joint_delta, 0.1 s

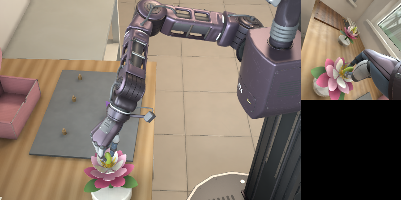R joints 105 13 -107 90 74 -50 54, 550 99 172, 4 0 -100, 83 56 3, 5, tips 13 28 104, 13 53 105, 5 38 54, -9 35 48, -18 35 44. Torso joints 595. Base. Camera 592 783 1003, -17 -71 -68, -97 22 0

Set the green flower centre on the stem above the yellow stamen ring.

R501499501498502499498495t501504499i500495499m500500500r500499501l500500500 B500500500
